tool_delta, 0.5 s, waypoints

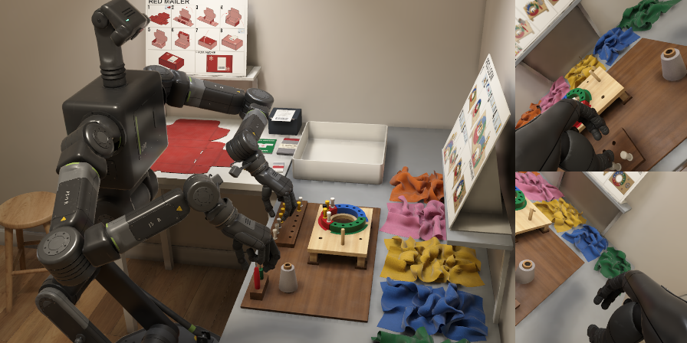R -43 829 1150, 0 100 0, 100 0 -5, 30, tips 15 24 124, 23 69 126, 6 69 125, -10 40 66, -21 39 59. L 16 934 1532, 1 100 0, -93 1 36, 22, tips 15 -29 124, 23 -66 125, 7 -65 125, -10 -40 66, -22 -39 59. Base. Camera 1039, -2 46 89, 100 5 0

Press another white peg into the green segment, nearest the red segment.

R500500500500500500499t500500500m500499500r500500500l499500500 L505515532499500500501t500500500i500500500m500500500r500500500l500500500 B500500500
